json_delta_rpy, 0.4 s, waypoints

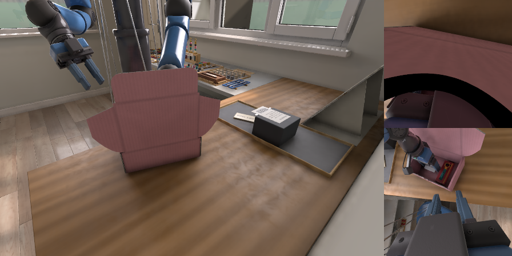R 380 -157 979, 46 42 -78, 57 -81 -10, 34. L 491 49 778, 0 0 -100, 0 -100 0, 81. Base. Camera 995 -58 1158, -80 28 -53, 33 95 0

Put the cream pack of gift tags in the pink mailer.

{"right": {"position": {"x": 0.2, "y": -0.1, "z": -0.1}}, "left": {"position": {"x": -2.3, "y": 11.5, "z": 79.9}, "rotation": {"roll": 0.0, "pitch": -0.1, "yaw": 1.5}}, "base": {"forward": 0.0, "left": 0.2, "turn_left": 0.0}}
